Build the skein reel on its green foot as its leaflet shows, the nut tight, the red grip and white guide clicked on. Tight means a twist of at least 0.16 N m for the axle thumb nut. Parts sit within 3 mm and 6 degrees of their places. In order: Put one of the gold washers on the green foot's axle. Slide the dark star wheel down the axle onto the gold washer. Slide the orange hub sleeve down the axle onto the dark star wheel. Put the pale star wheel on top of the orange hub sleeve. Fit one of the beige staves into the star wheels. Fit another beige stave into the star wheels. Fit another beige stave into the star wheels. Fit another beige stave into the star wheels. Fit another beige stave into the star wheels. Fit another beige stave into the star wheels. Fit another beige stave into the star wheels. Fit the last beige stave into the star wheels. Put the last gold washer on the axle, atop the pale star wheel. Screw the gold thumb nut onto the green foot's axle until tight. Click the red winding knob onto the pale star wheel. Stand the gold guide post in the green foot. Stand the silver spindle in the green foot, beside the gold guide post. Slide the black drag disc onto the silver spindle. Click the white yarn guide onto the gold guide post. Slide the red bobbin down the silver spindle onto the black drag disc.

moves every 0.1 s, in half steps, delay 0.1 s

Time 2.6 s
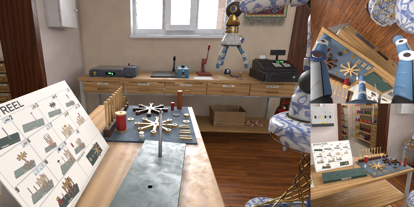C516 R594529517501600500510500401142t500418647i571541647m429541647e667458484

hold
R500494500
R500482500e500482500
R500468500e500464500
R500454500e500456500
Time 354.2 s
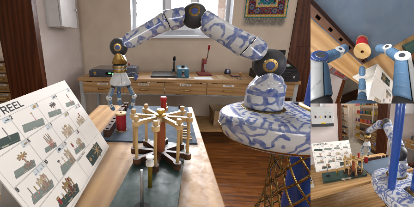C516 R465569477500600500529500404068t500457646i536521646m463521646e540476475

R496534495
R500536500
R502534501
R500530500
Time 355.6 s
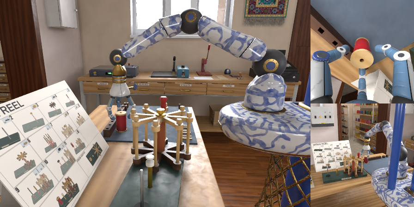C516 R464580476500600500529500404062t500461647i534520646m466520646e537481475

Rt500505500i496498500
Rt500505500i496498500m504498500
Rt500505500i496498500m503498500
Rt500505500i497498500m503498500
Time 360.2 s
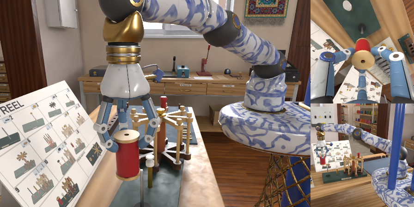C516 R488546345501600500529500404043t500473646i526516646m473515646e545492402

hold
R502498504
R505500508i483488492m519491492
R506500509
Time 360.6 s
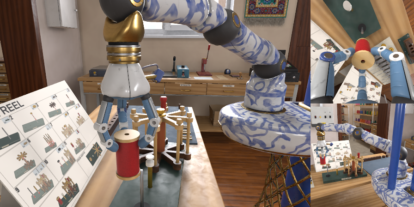C516 R488546345501600500529499404043t500473646i526516646m473515646e545491402

R509500508
R509502508
R506500509
R506500509
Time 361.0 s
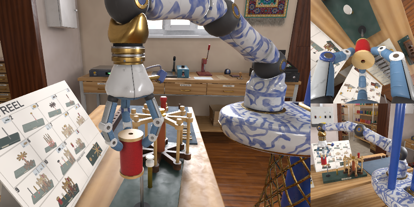C516 R490547347500600500529499404043t500473646i526515646m474516646e545485406

R507500507498500499500
R506500509
R506500509
R508502510
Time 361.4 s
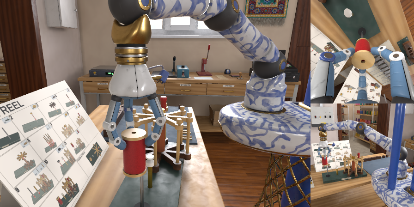C516 R491547348501600499529499404043t500473646i526515646m474516646e546481408

R509502508i482489492m517490493
R507500507
R506500509
R506500509
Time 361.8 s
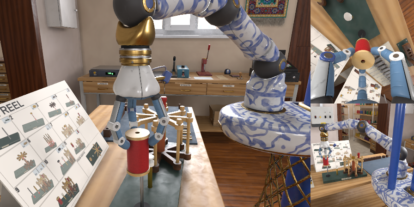C516 R492548350501600499529499404043t500473646i526515646m474516646e546478411

R506502509
R506504506
R502506504
R501508503
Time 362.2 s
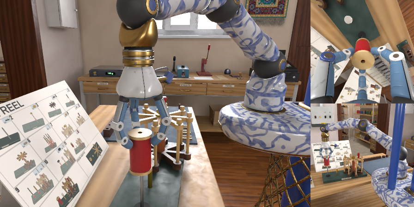C516 R494548351501600499529499404043t500473646i526515646m474516646e547475412

R502510501
R500498500
R500498500
hold
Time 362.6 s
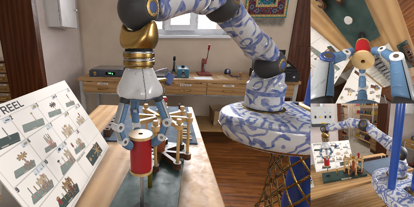C516 R494549352501600499529499404043t500473646i526515646m474515646e547475413

hold
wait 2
R502500501
R501502503
hold
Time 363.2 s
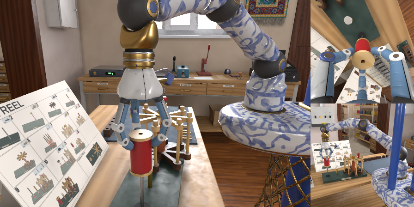C516 R494549352501600499529499404043t500473646i526515646m474515646e547475413

hold
R497500501
R497500498
hold
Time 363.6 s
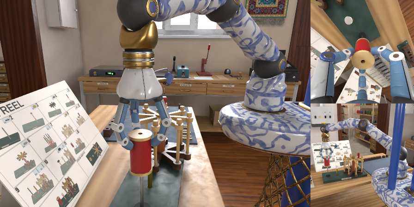C516 R494549352501600499529499404043t500473646i526515646m474515646e547475413

R502502497
hold
R503500499i481490492m518489493
hold
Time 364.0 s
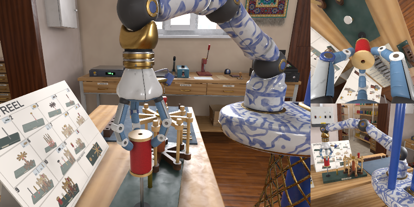C516 R494549351501600499529499404043t500473646i526515646m474515646e547476412

R502502501
R501502503
hold
hold
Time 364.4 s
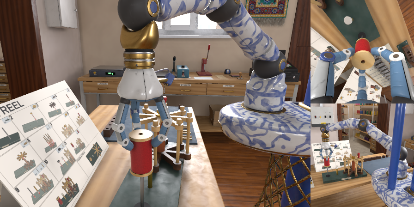C516 R494549352501600499529499404043t500473646i525516646m473515646e547475413

hold
R498500499t500513495i483488492m519490492
hold
hold
hold
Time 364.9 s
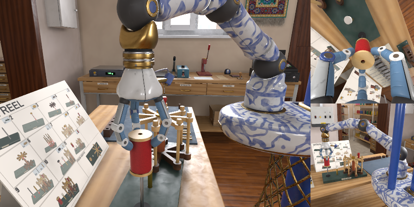C516 R494549352501600499529499404043t500473646i526516646m473515646e547475413

R500504500
R500506500
R500500500
hold
R500500500
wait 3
R501500503
R502502504
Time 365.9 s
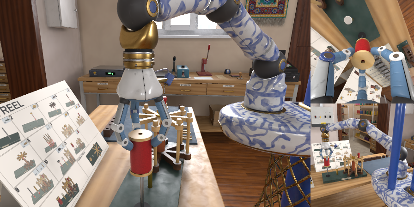C516 R494549352501600499529499404043t500472646i526515646m473515646e547475413

R501502503
R497502501
R496502500
R497502498
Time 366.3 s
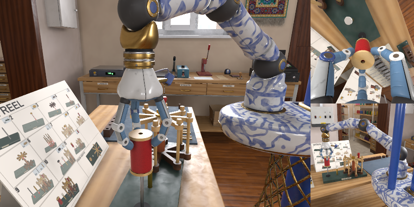C516 R494549352501600499529499404043t500472646i526515646m473515646e547475413

hold
R500502496
R502502497
R504502498
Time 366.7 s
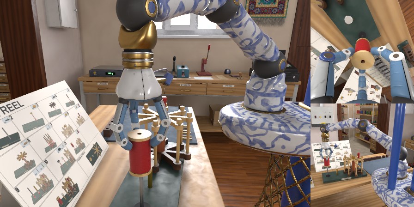C516 R494549352501600499529499404043t500472646i526515646m473515646e547476412

R504502500
R503502502
R502502504
R500502504
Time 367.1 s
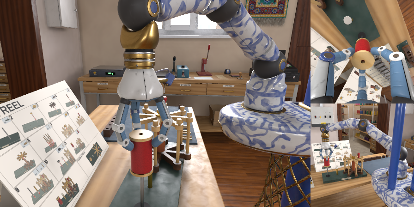C516 R494549352501600499529499404043t500472646i526515646m473515646e547475413

R499502502
R497502498
hold
hold
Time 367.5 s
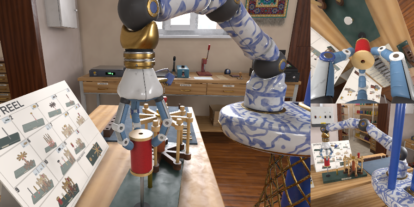C516 R494549352501600499529499404043t500472646i526515646m473515646e547475413

hold
R500504500
R500506500500498500500
R500510500
R500500500500500500500
hold
